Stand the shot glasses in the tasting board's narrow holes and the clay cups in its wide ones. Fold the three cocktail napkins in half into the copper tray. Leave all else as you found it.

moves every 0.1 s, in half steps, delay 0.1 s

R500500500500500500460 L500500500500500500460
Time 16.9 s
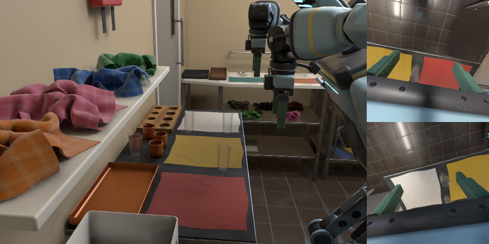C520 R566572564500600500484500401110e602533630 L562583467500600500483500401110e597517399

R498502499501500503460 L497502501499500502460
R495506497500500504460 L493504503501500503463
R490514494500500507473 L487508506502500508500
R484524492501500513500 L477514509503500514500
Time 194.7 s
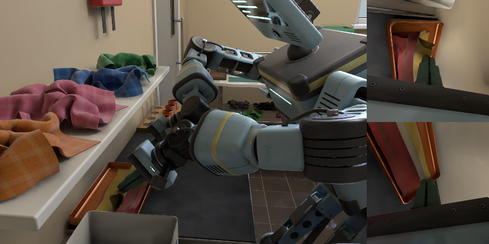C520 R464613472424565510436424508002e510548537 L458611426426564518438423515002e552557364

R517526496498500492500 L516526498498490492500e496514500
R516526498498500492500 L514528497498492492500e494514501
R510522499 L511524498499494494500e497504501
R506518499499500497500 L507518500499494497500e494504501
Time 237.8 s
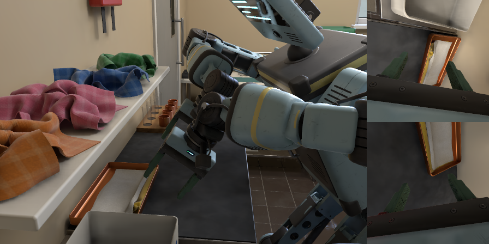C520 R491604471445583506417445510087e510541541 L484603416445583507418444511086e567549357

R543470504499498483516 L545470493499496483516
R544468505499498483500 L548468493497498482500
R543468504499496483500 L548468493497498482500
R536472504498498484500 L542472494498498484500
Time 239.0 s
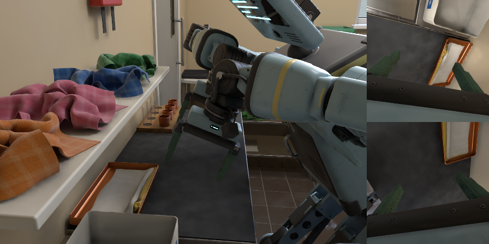C520 R506593473463593503408463508110e511537546 L501592414463593504408462508110e575544356

hold
hold
hold
hold
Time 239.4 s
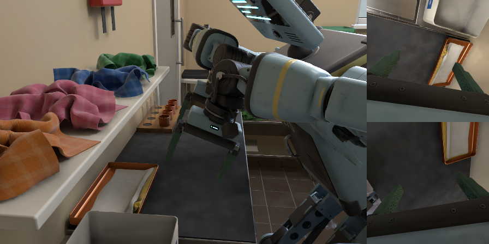C520 R506593473463593503408463508110e511537546 L501592414463593504408462508110e575544356

hold
hold
hold
hold
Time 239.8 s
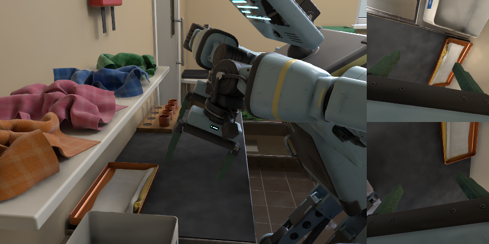C520 R506593473463593503408463508110e511537546 L501592414463593504408462508110e575544356

done
